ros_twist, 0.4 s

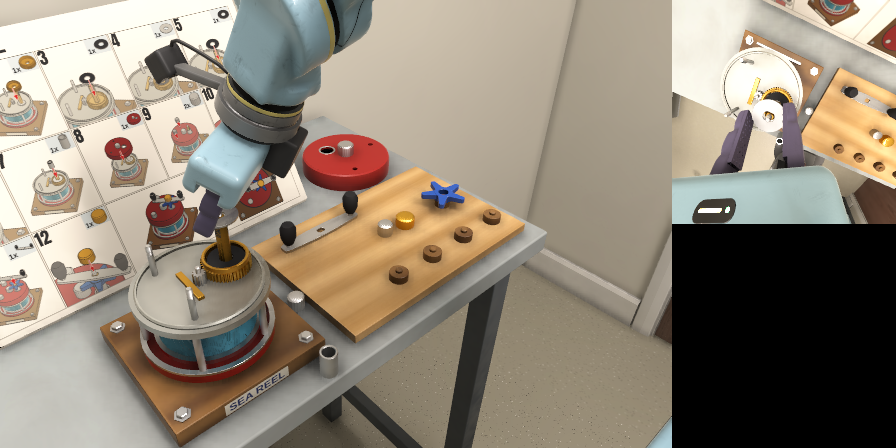R 536 312 161, 34 24 -91, 58 -81 0, 35. Camera 137 515 449, 62 -52 -59, -65 -76 -1

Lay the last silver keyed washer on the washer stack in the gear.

twist: {linear: {x: 0.000, y: -0.001, z: -0.008}, angular: {x: 0.00, y: 0.00, z: 0.00}}
gripper: {position: 0.000}
